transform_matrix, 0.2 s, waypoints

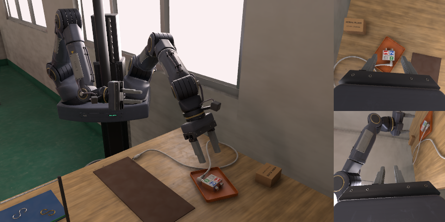R 433 223 212, 29 96 4, 23 -3 -97, 26. L 698 467 118, 32 34 -88, 73 -69 0, 69. Camera 1494 346 632, -91 -1 -41, -1 100 -2
right matrix: 0.930 0.225 0.291 0.433 -0.292 -0.029 0.956 0.223 0.224 -0.974 0.039 0.212; gripper: 0.026
left matrix: 0.609 0.725 0.321 0.698 0.642 -0.688 0.338 0.467 0.466 0.000 -0.885 0.118; gripper: 0.069

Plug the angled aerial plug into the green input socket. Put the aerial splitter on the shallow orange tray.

left matrix: 0.610 0.725 0.320 0.694 0.642 -0.689 0.338 0.464 0.465 -0.001 -0.885 0.134
